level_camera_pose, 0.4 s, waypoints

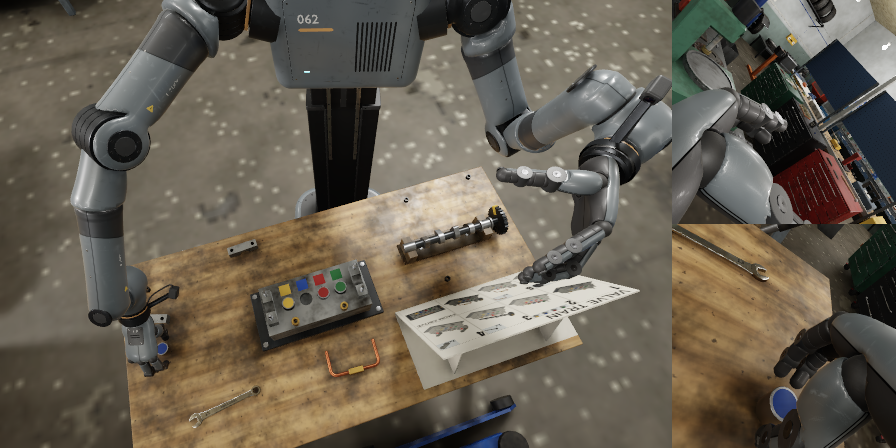R -428 995 135, -1 100 1, 5 1 -100, 46, tips 17 16 123, 26 78 124, 6 78 124, -13 40 66. L 215 408 200, -99 4 -15, -15 -8 99, 96, tips 17 13 122, 29 -106 123, 6 -107 125, -18 -107 121. Base. Camera 1819, 0 90 43, 100 0 0
R393749284499600501505501400046t500500500i500500500m500500500r500500500 L554602300401504485485492599096t500500500i500500500m500500500r500500500 B500500500

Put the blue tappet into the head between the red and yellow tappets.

R393749284499600501505501400034t500506500i500494500m500494500
